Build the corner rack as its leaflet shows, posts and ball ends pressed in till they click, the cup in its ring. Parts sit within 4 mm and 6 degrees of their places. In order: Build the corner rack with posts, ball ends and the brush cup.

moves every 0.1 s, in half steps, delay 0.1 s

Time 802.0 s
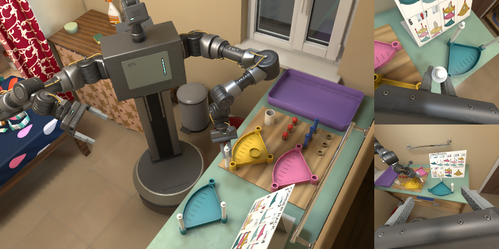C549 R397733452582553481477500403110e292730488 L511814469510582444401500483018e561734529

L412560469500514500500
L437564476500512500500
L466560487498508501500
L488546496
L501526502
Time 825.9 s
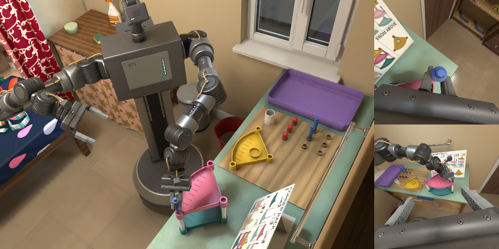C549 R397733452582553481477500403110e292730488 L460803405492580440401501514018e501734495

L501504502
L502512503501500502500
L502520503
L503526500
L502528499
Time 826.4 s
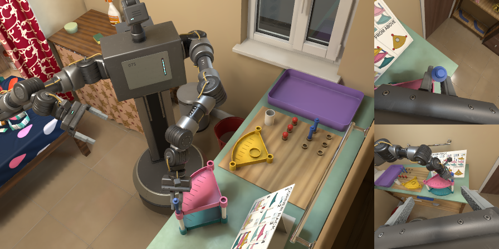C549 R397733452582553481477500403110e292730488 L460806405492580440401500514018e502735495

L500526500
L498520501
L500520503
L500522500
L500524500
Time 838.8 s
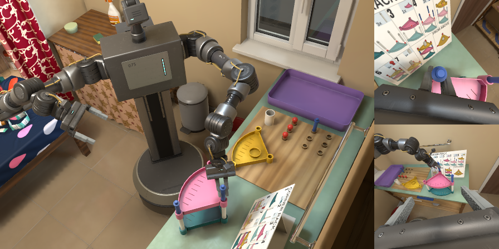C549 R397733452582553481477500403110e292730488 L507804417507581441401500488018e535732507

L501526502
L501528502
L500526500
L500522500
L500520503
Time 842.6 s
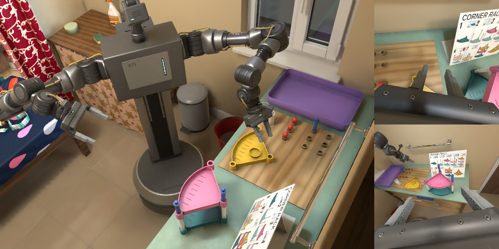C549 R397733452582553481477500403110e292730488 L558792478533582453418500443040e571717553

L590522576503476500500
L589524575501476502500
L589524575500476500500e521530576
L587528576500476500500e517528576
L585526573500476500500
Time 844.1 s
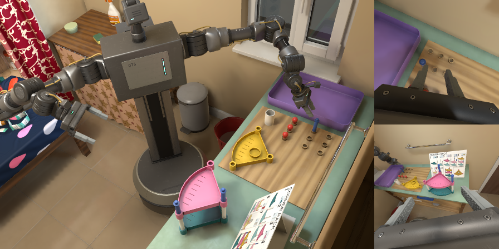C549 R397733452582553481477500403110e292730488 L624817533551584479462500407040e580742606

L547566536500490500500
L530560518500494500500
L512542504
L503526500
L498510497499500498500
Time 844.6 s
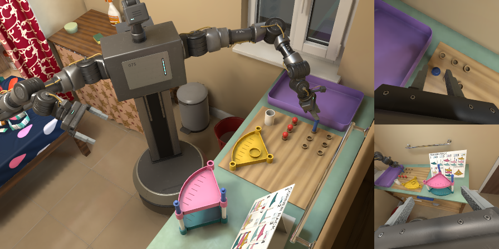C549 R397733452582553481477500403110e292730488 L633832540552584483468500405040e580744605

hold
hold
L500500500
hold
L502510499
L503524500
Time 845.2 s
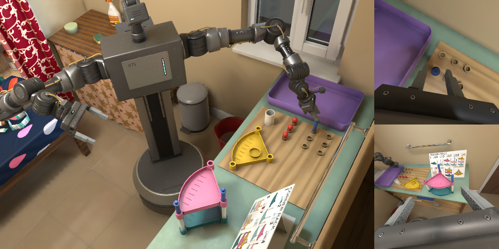C549 R397733452582553481477500403110e292730488 L633833540552583483468500405040e580744604

L506544498
L508560497e503514466
L507566495e501522463
L507560495e502522467
L505546497e501518473
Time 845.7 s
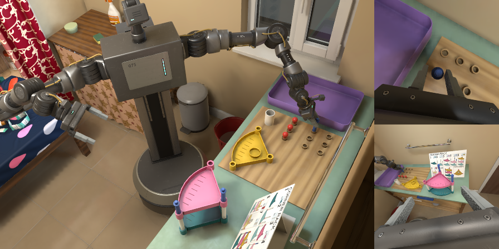C549 R397733452582553481477500403110e292730488 L635846539552584483468500405040e581747597

L504530499
L500516500
hold
hold
L500500500500500500460
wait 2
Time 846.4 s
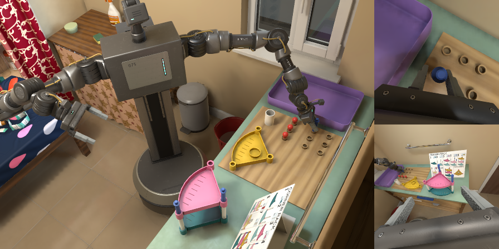C549 R397733452582553481477500403110e292730488 L635852539552583483468500405040e581750593

hold
hold
hold
hold
hold
L500478500
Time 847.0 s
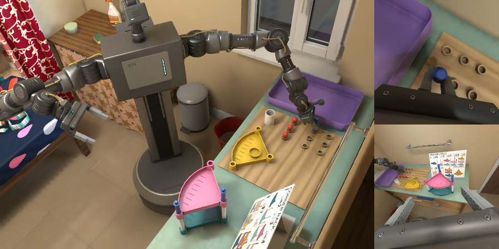C549 R397733452582553481477500403110e292730488 L635852539552584483468500405018e581750593

L499456498
L491432494500502500500
L479418483500506500500
L461416469500510500500
L444422454500514500500
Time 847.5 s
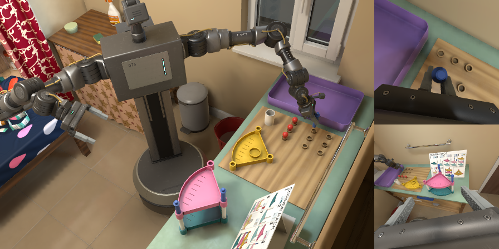C549 R397733452582553481477500403110e292730488 L632837537552583481466500406018e581746600

L431430446500516500500
L423436442501518502500
L419442440501520502500
L416446439500522500500
L414450440500522500500
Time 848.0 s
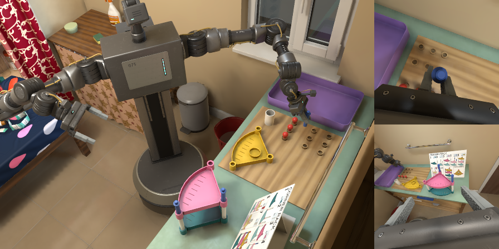C549 R397733452582553481477500403110e292730488 L614820523548583473451500413018e581743601

L413452439500524500500
L412454440501524502500e505478451
L409456439501526502500e501476448
L407458440500526500500e500474444
L407458443500526500500
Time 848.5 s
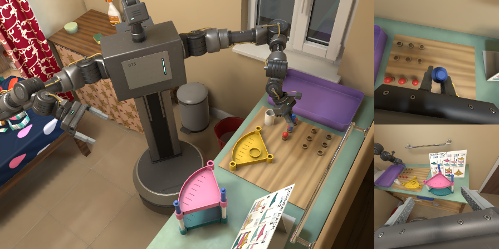C549 R397733452582553481477500403110e292730488 L591808507541583463434500425018e581739591

L405458444501526502500
L405462444501528502500
L403466445500528500500e487456429
L403466445500526500500e481438428
L402466447500526500500e477438428
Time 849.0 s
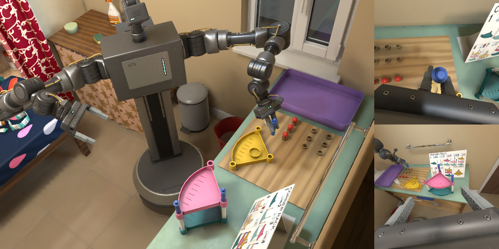C549 R397733452582553481477500403110e292730488 L567798493531583454418500443018e580732574

L400468448501526502500
L399472449501526502500e467456425
L397474450500526500500e462450424
L398478452500524500500e457454425
L395482454500524500500e455466424
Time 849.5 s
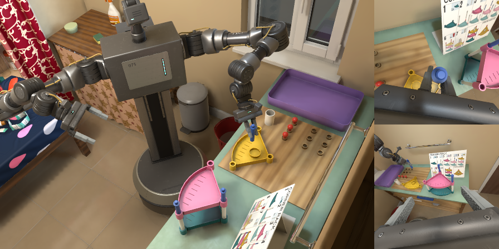C549 R397733452582553481477500403110e292730488 L541791480520583449407500464018e572717555

L395488454500522500500e452476424
L394494457500522500500e446480423
L394504459500520503500e442488424
L393516462500518503500
L399534468500518500500
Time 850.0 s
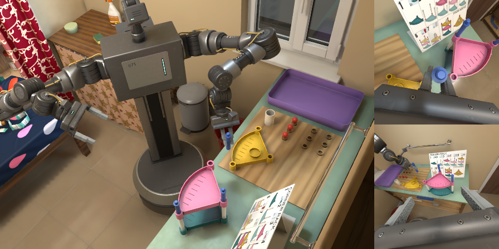C549 R397733452582553481477500403110e292730488 L513790468510584446402500482018e558711534

L408546474500516500500
L433556481498512501500
L460556489498508501500
L484542499
L497524502
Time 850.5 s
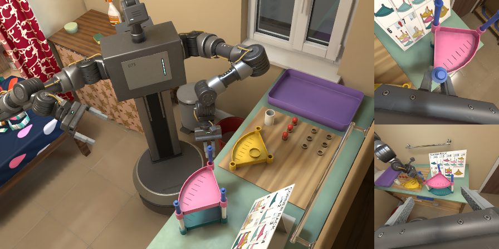C549 R397733451582553481477500403110e292730488 L495802463504584445400500493018e546718518

L501510502
hold
L500500500
hold
hold
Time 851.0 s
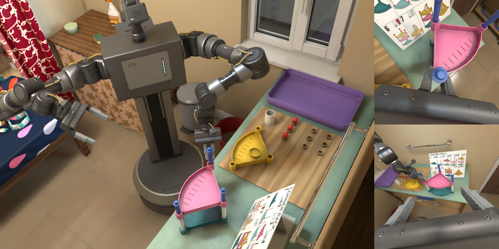C549 R397733452582553481477500403110e292730488 L495804463504584445400500493018e546721517

L500504500
L498512501
L498520501e493508493
L500526500
L500528500
L501528502
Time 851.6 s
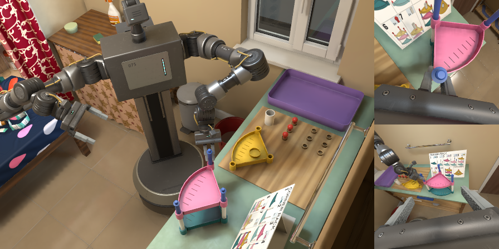C549 R397733452582553481477500403110e292730488 L495808463504584445400500493018e545723516

L501522502
L501520502502500499500
L500522500
L502522499
hold
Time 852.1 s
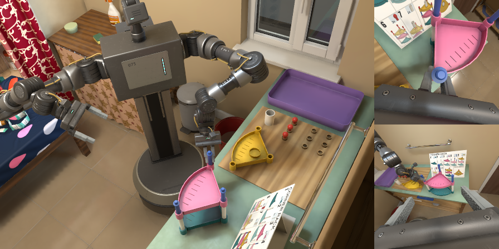C549 R396733452582553480477500403110e292730488 L495811463505583445400500493018e545726515

hold
L502512499
L502502499503500500522
L502500499
L501500502500500500500
hold
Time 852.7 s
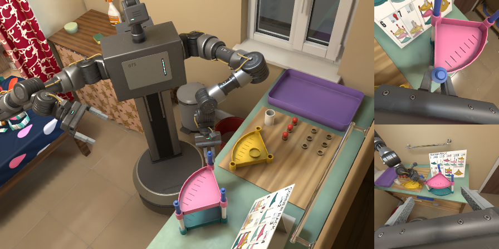C549 R397734451582553481477500403110e292730488 L495811463504584445400500493025e545725516

hold
hold
hold
hold
R500496500 L500496500
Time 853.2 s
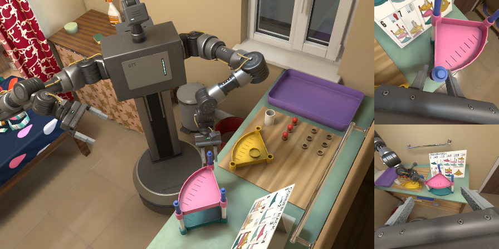C549 R397733452582553481477500403110e292730488 L495811463504584445400500493040e545725516

R501486502e498488501 L500486500e499484498
R501474502e498474501 L500474500e499470498
R501460502e498462501 L500460500e500460500
R498450501e502458499 L501450502e501454502
R500448500e502456499 L501448502e501452502
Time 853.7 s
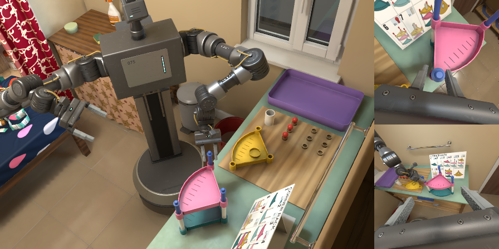C549 R397728452582553481477500403110e292725488 L495806463504584445400500493040e545720516

R500456500e500460500 L500456500e500458500
R500464500e498466501 L500466500e499464498
R500466500e498466501 L500466500e499466498
R500466500e498466501 L500464500e500464500
R500464500e500466500 L500464500e500466500
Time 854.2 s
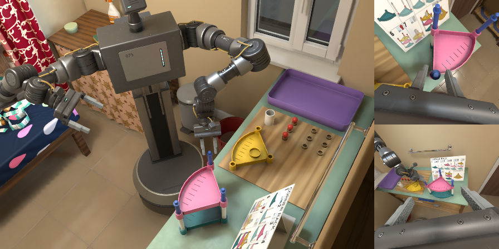C549 R397717452582553481477500403110e292715488 L495794463504584445400500493040e545709516

R501466502e498468501 L500468500e502466499
R501464502e498466501 L500466500e500464497
R500460500e498462501 L500460500e500462497
R500458500e498458501 L500456500e500458500
R500462500e498462501 L501460502e500460500
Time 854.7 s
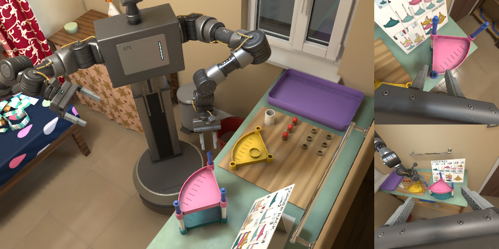C549 R397707452582553481477500403110e292705488 L495785463504584445400500493040e545700516

R500462500e498464501 L500462503e500462500
R500464500e498466501 L500466500e502464499
R501472502e495468503 L500474500e500470497
Re494482502
R500498500
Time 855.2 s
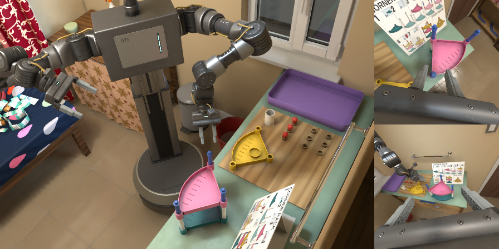C549 R397698452582553481477500403110e292695488 L495776463504584445400500493040e545690516

L500500500
hold
hold
hold
L518500509
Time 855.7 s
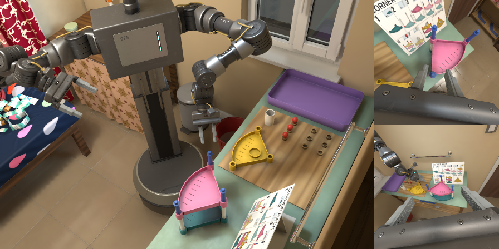C549 R397698452582553481477500403110e292695488 L495775463504584445400500493040e545689515

L540504519
L564516533
L579528543500498500500
L587538554
L583546559500498500500
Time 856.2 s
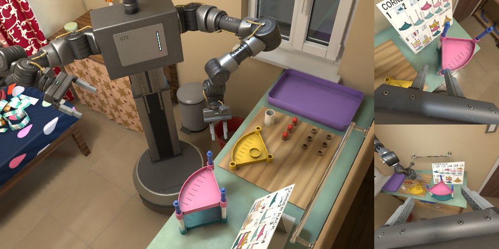C549 R397698452582553481477500403110e292695488 L509779470505584445400500492040e556693525

L581554563500498500500e572550596
L576556564498496501500e563548605
L575560565498496501500
L573564566
L572566565499496498500
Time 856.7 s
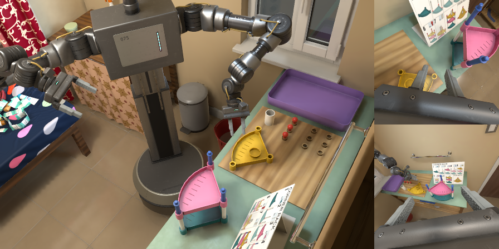C549 R397698452582553481477500403110e292695488 L529794487506583445401500489040e574706550

L569566564497496500482
L565568562498496501500
L567572561
L563574559500498500500
L562578557499498498500e501520550
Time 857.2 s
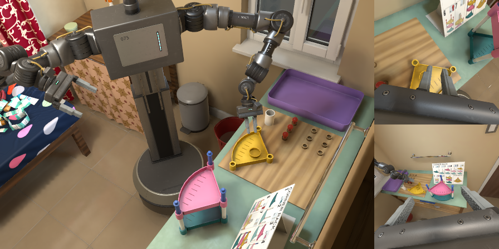C549 R397698452582553481477500403110e292695488 L547812503508583445401500486022e580718578

L560582551497496500500e498522533
L559586546e496532525
L554594538498498501500e491546509
L545598530
L530588511500498500500
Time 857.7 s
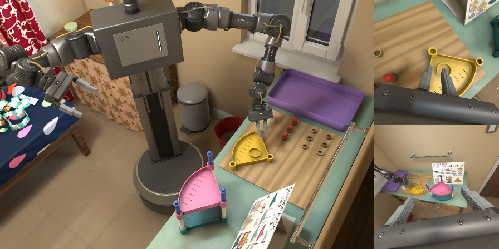C549 R397698452582553481477500403110e292695488 L563838515509583444401500484022e579728585

L515570497500498500500
L504546492
L499526496
L499510498
hold
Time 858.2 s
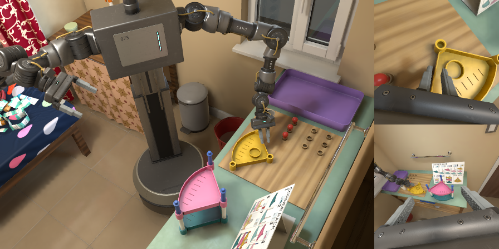C549 R397698452582553481477500403110e292695488 L565849515510583444401500483022e577736580

hold
hold
hold
L501514494
L500530490
L501542487
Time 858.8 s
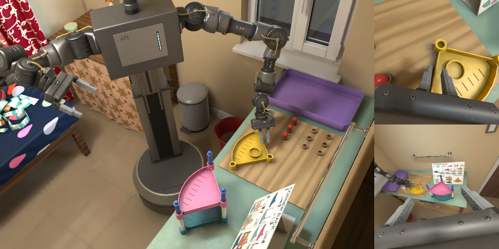C549 R397698452582553481477500403110e292695488 L565850514510583444402500483022e576737579

L501542487
L500532490
L501522494
L500510497
hold
